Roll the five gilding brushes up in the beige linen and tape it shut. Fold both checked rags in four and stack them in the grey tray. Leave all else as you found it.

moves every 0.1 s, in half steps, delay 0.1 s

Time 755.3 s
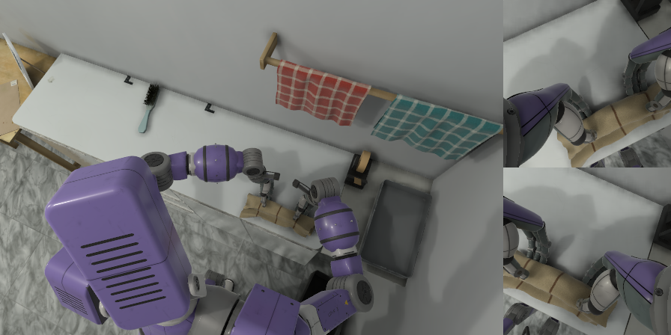C568 R518782316453573450530567568033t515522624i521570625m504570625r487567621e545729249 L490782328493572431469433433027t515474624i521432625m504431625r488434622e412715334

Rt500504500i500497500m500497500r500501500
Ri500498500m500499500r500497500
Rt500503500
Ri500498500m500499500r500499500
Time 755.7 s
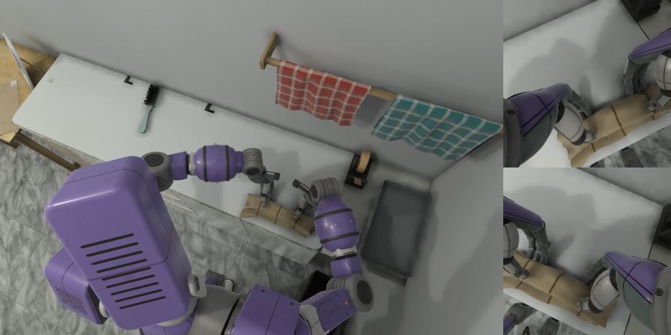C568 R518782316453573450530567568028t515525625i521568626m504568625r487566622e545729249 L490782328494572431469433433026t515474624i521433625m504432625r488432622e412715334

Ri500499500r500503500
hold
hold
hold
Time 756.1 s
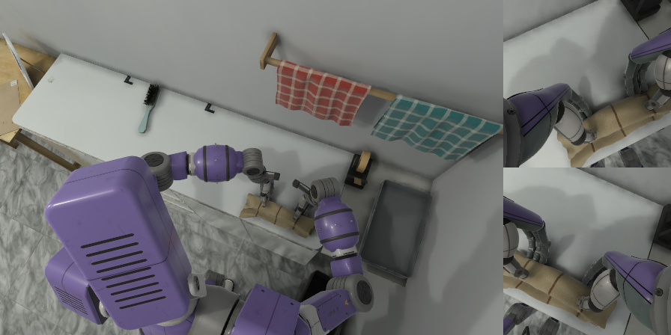C568 R518782316453573450530567568026t515526624i521567626m504568625r487567622e545729249 L490782328494572431469433432026t515474624i521433625m504433625r488432622e412715334

hold
hold
hold
hold
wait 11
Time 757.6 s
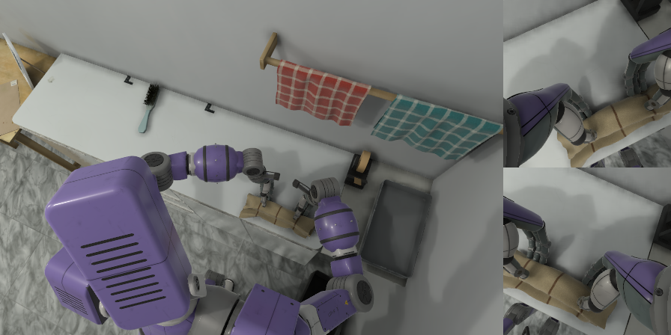C568 R518782316453573450530567568026t515526624i521567626m504567625r487568622e545729249 L490782328494572431469433433026t515474624i521433625m504433625r488432622e412715334

hold
hold
hold
R503492504504500499500t500495500i500505500m500505500r500505500 L503492504504500497500t500506500i500494500m500494500r500494500
R503484508508500497500t500493500i500507500m500507500r500507500 L503484508510500496500t500507500m500493500r500493500
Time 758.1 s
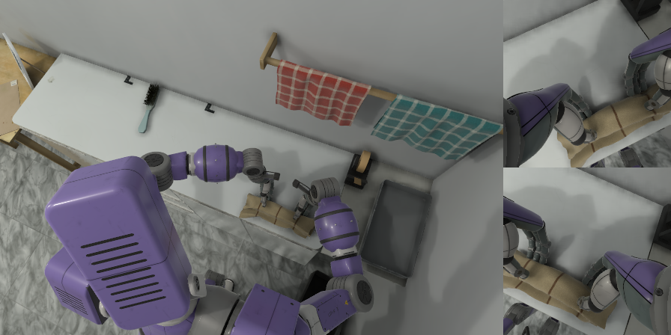C568 R518782316453573450530567568026t515526624i521567626m504568625r487568622e545729249 L490782328494572431469433432027t515474624i521432625m504432625r488432622e412715334

R503476504513498492500 L501476506515500495500i500495500
R502472498516498489500 L496474501519500495500i500498500
R507474491520498484500 L489472496524502496500
R511476484520496484500 L481476497524504498500
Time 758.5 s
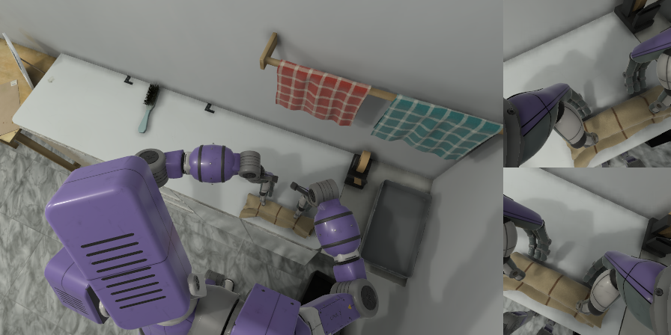C568 R519776316461582459535555576039t515520624i521574626m504574625r487575622e548728244 L490776329496582443466446423040t515481624i521426625m504426625r488425622e408712336

R516478477520496484500 L475476498526504498500
R518480475518496485500 L469480497524504498500
R518482475519496482500 L467484498526504498500
R518488473519496482500 L467490496526504498500
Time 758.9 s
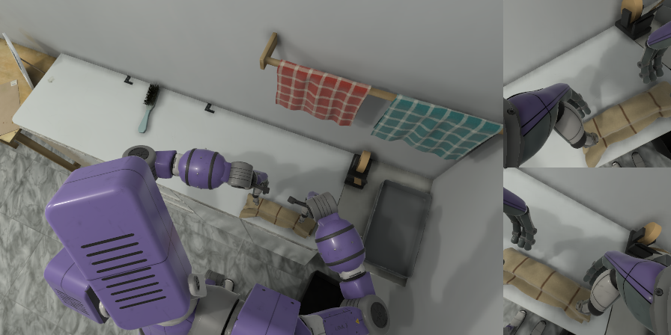C568 R523772312471591470538540584040t515520624i521574626m504574625r487575622e552726236 L484772329497591458463460416040t515481624i521426625m504426625r488425622e402710337

R517494471517496483500 L466494494524504498500
R519498470517498483500 L466498494524502498500e474496501
R519502468520498484500 L464502492524502498500
R518504464519498482500 L462504490526502498500
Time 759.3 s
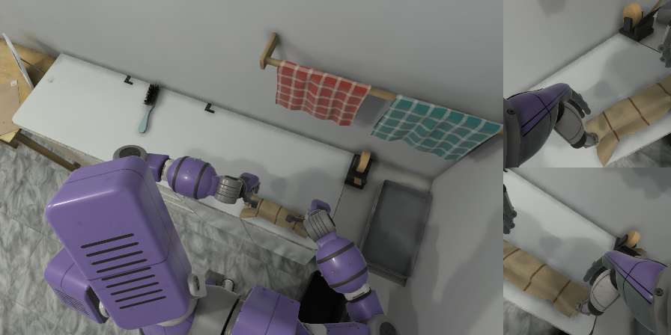C568 R528772305486598485540519590040t515520624i521574626m504574625r487575622e556720221 L476772329498598480461481410040t515481624i521426625m504426625r488425622e394709337

R516506463517500483500 L461506488526502498500
R516508463518500485500 L461508486524502498500
R513510471514498487500 L470510489518500499500
R509508480510498490500 L477510494512500500500
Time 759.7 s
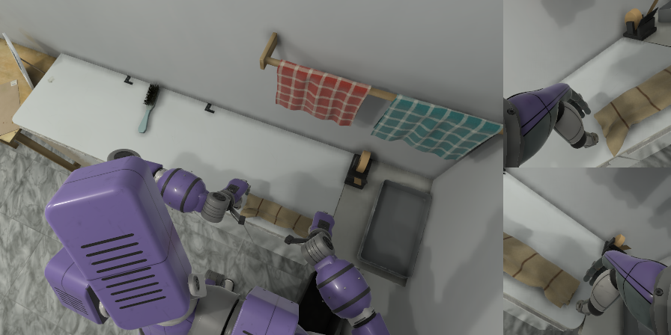C568 R532773298498600498540503591040t515520624i521574626m504574625r487575622e557714210 L468773327500600497460497409040t515481624i521426625m504426625r488425622e389712335

R504504489
L496502499502500500500
hold
hold
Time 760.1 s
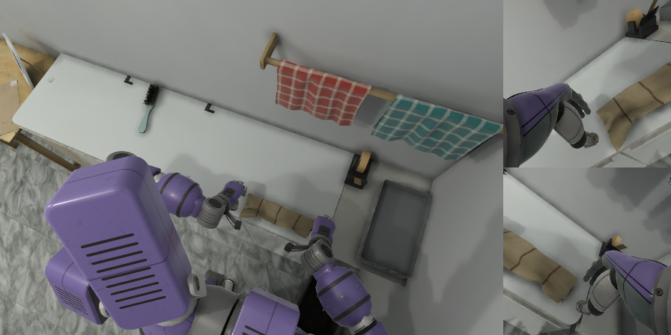C568 R533774297500600500540500592040t515520624i521574626m504574625r487575622e558713208 L466774326500600500459500409040t515481624i521426625m504426625r488425622e387713334

R496504501t500503500i500497500m500497500r500497500 L506502497t500497500i500503500m500502500r500503500
R490508502502502500500t500505500m500499500 L509508492502500500500t500495500i500502500m500501500
R484514503504502497500t500502500m500498500 L514512487504500499500t500491499i500504500m500502500
R480516501506500497500m500499500 L516516485506500497500t500499500i500501500m500500501e524514496
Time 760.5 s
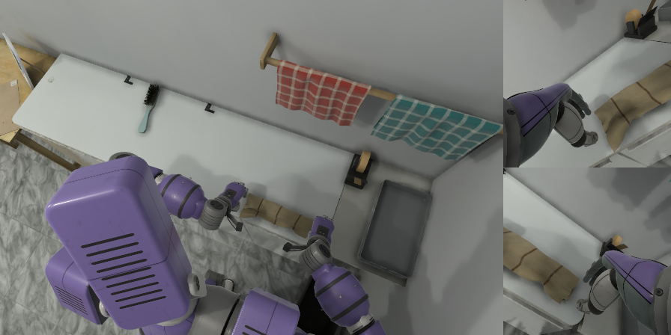C568 R531775298501600502541498591034t515523624i521571626m504573625r487572622e556716208 L468775325500600501459501409033t515476624i521429625m504427625r488428622e390715333

R480518501506500497500 L516518487506500497500m500502500
R480520501506500497500 L516518487506500497500i500499500
R486524502506500497500 L514522487508500497500
R490526500508500497500 L508526490508500497500
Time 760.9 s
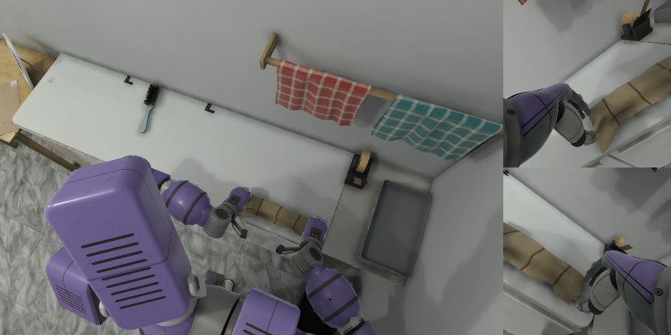C568 R527780298503600506541494591034t515522624i521571626m504572625r487572622e552721207 L472780322503600506460507409033t515477624i521429625m504429625r488428622e394719332

R494528499 L503528495
R498528498 L500526500504500499500
R498522500502500500500 L500522500
R500516500 L500516498
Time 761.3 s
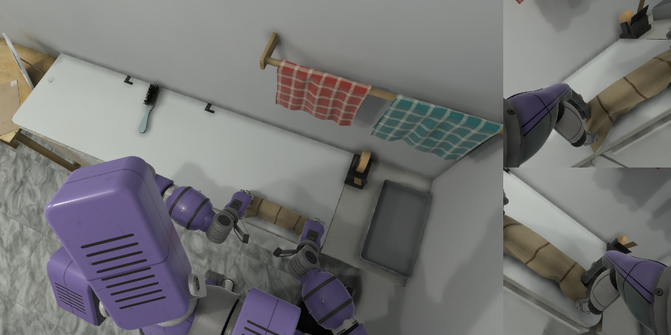C568 R526785298504600508541491591034t515522624i521571626m504572625r487572622e550724206 L472785322504599509460510409033t515477624i521429625m504429625r488428622e395722330

R500508500502500500500 L500510500
hold
L500500500
hold
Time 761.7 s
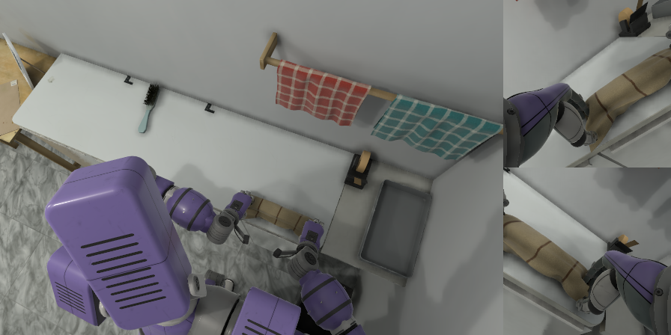C568 R526786298504599509541490591034t515522624i521571626m504572625r487572622e549724206 L472786322504599509460510409033t515477624i521429625m504429625r488428622e395722329

hold
hold
R500502500
R500504500 L500502500
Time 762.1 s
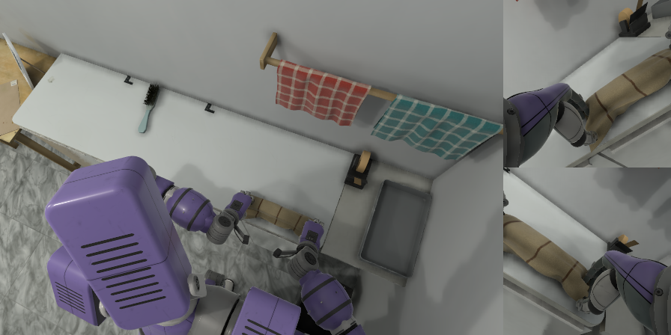C568 R526786298504599509541490591034t515522624i521571626m504572625r487572622e549724206 L472786322504599509460510409033t515477624i521429625m504429625r488428622e395722329

R500504500 L500504500
R500504500 L500504500
L500504500
R500504500
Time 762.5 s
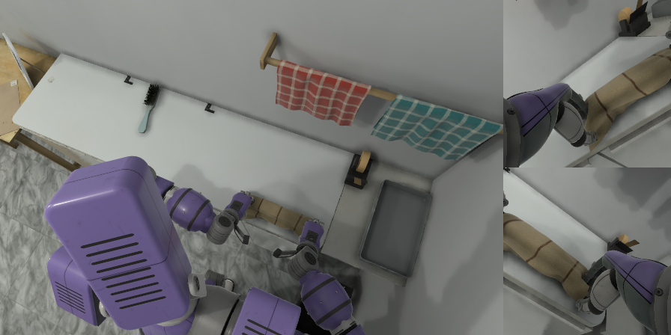C568 R526787298504599509541490591034t515522624i521571626m504572625r487572622e549725206 L472787322504599509460510409033t515477624i521429625m504429625r488428622e395723329

L500504502t500501500
Ri499500499
Lt500501500
L500504500
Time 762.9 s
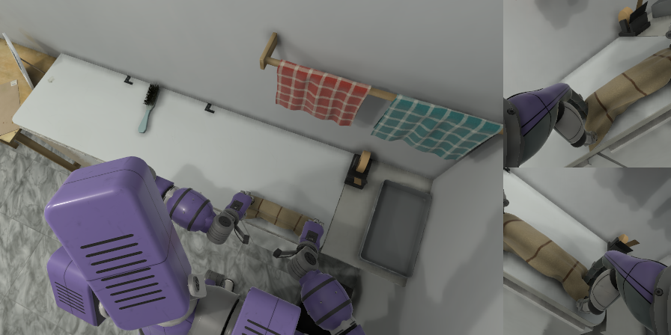C568 R526787298504599509541490591034t515522624i521571625m504572625r487572622e549725206 L472787322504600509460510409034t515477624i521429625m504429625r488428622e395723329

Ri500501500
Ri500502501 Lr500501500
R502504502t500505500i501498501m500495500r500495500 L500504502502500500500t500496500i500505500m500505500r500505500
R503504504502500498500 L501504504504500497500
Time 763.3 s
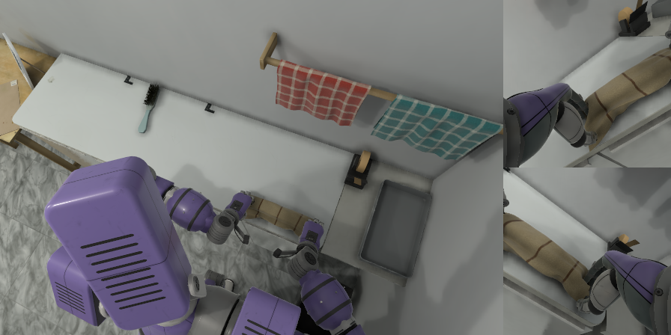C568 R526787298504599509541490591034t515522624i520572625m504571625r487571622e549725206 L472787322504599510460510409032t515477624i521430625m504430625r488430622e395723329

R503504506504500497500i500495500m500495500r500495500 L503504506i500505500m500505500r500506500
R503502506506500497500t500505500i500494500m500495500r500495500 L503502506504500499500t500497500i500505500m500505500r500506500
R503504506m500495500r500495500 L503502506506500499500t500497500i500505500m500505500r500506500
R503504506504500499500t500504500i500495500m500495500r500495500 L501504506t500497500i500505500m500505500r500506500
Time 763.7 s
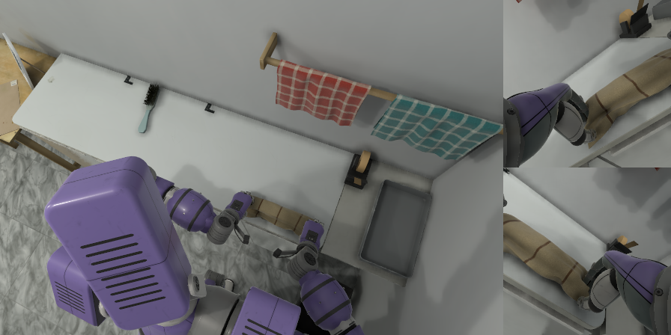C568 R526787299506599512540487591021t515528624i521565626m504564625r487564622e549725206 L473787323505599513460514409021t515472624i521437625m504437625r488438622e395723329

R503502506504500499500t500504500i500494500m500495500r500495500 L501504506504500497500t500497500i500505500m500505500r500506500
R503502506504500497500t500504500i500494500m500495500r500495500 L501504506t500497500i500505500m500505500r500506500
R501502508504500497500t500505500i500494500m500495500r500495500 L503502506504500499500t500497501i500506500m500505500r500506500
R501502506504500499500t500505500i500494500m500495500r500495500 L503502508506500499500t500497501i500506500m500505500r500506500
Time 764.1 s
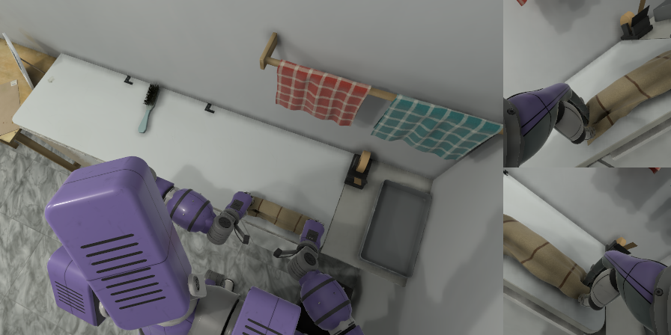C568 R527787300507599514540484590012t515532624i521560626m504558625r487558622e548726205 L473787324506599514460516410012t515468624i521442626m504442625r488444622e395723329

R503502506506500499500t500505500i500494500m500495500r500495500 Lt500496500i500506500m500505500r500506500
R503502506t500505500i500493500m500495500r500494500 L501504504504500499500t500495500i500506499m500505500r500506499
R503504504504500497500t500505500i500493499m500494500r500494500 L501504504504500497500t500495500i500507499m500505500
Rt500506500i500493498m500494500r500494500 L500502502504500497500t500495500m500505500
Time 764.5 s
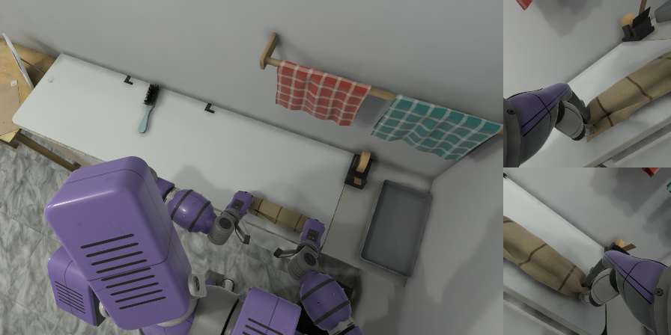C568 R528787302508598517540481590001t515537625i521553626m504552626r487552622e548726205 L474787325507598518460519410001t514464624i521448626m504448625r488452622e396724329

R500504498502500500500t500507499 Lt501494500i500504499m500505500r500501500
Rm500498499 L500504500t501493500
R500504500t501512496i499491497m500497498 Lt501493498m500503498
Rt501517494i498487496m500495497 Lt502487496i499508497m501506497
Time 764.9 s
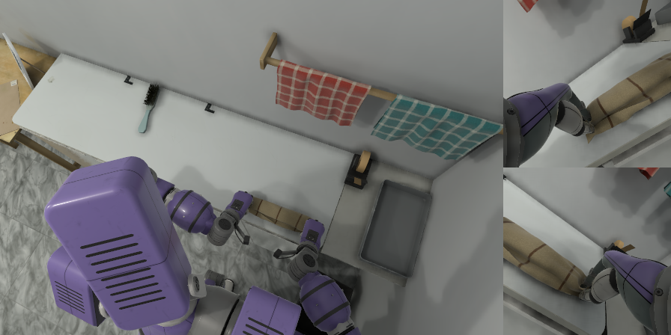C568 R528787301508598519540480589000t515538625i522553626m504549626r487547622e547726204 L474787325508598519460521411000t514462626i522449626m504450627r488453621e396724328

Rt502518493i498487495 Lt502482493i498512495m501507496
Rm501495497 Lt502481493
Ri499487495
hold
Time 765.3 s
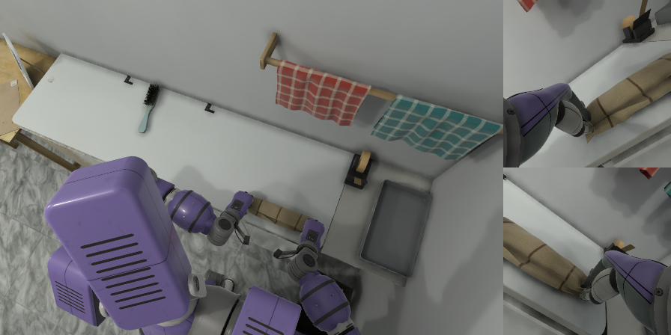C568 R527787301508598519540480589000t515539625i521552626m504548625r487547622e547726204 L474787325508598519460521411000t514462625i520449626m504450627r488453621e396724328

hold
hold
hold
hold
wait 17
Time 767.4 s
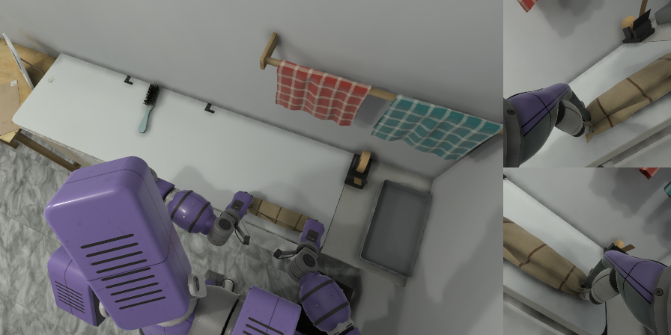C568 R527787301508598519540479589000t515539625i521552626m504548625r487547622e547726204 L474787325508598519460521411000t514462625i520449626m504450627r488453621e396724328

hold
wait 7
R500500500502500498500 L498500502502500500500
R500496500504500497500 L498496502506500499500
R500490502506500497500 L498492500508500497500
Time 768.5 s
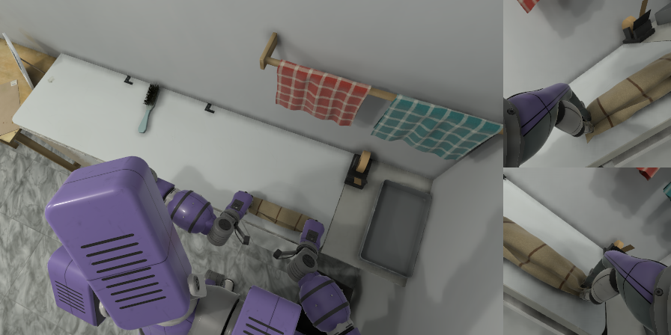C568 R527786301509598520540478589000t515539625i521552626m504548625r487547622e547727204 L474787326509597521460522411000t514462625i520449626m504450627r488453621e395724328

R502486502508500497500 L498486500508500497500
R502484502510500496500 L498484502508500497500
R502484502510500496500 L501484504510500496500
R503486504509500494500 L501486504510500496500
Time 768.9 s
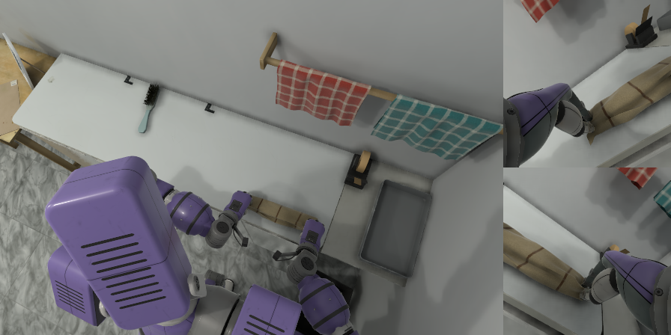C568 R528783302512596526539471587000t515539625i521552626m504548625r487547622e546726202 L474783326511596527461529413000t514462625i520449626m504451627r488453621e395724328

R503486506509500494500 L503486504509500494500
R501486506510500496500 L503486506508500497500
R503486506508500497500 L503488506508500497500
R503490504506500497500 L503490506506500497500
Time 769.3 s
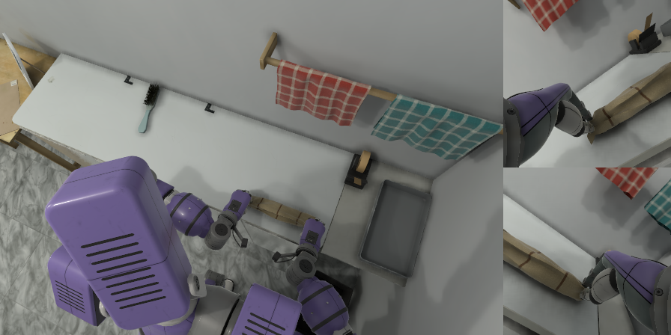C568 R528780303514594532538465586000t515539625i521552626m504548625r487547622e546726201 L474780327514594532462535414000t514462625i520449626m504451627r488453621e395724328

R501492504 L501494504504500497500
R500496502502500500500
L500498500
hold
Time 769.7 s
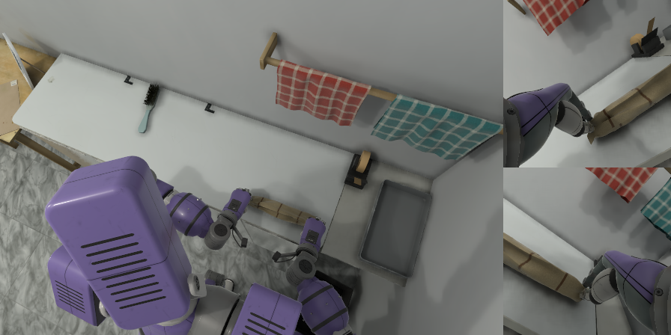C568 R529779304515593534538463585000t515539625i521552626m504548625r487547622e546726201 L474779328515593534462538415000t514462625i520449626m504451627r488453621e395724328

L500500500
hold
hold
R500498502 L500498502e505494505
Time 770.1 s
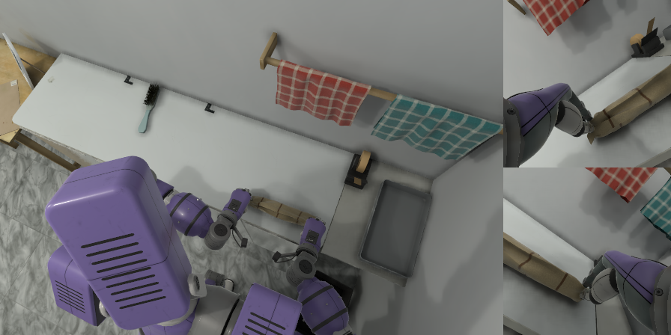C568 R529779304516593534538463585000t515539625i521552626m504548625r487547622e546726201 L475779328515593534462538415000t514462625i520449626m504451627r488453621e395724328

R500494502 L500494502
R503490504 L503492504
R503490506 L503490506
R503490508 L503490506
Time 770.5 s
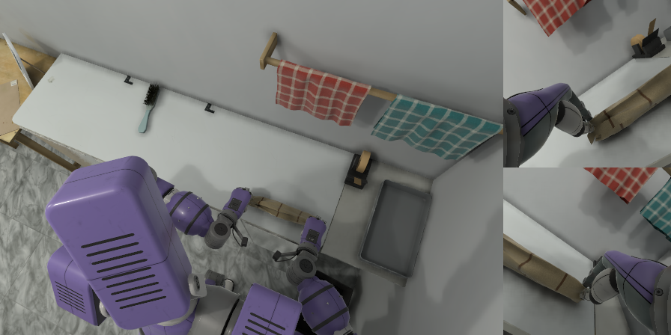C568 R529777305516593534538463585000t515539625i521552626m504548625r487547622e546726201 L475777329515593534462538415000t514462625i520449626m504451627r488453621e395723329

R503490508 L503490508
R503492508 L504490510498500502500
R506492509498500502500 L504492511
R506494511496500503500 L506494511496500501500
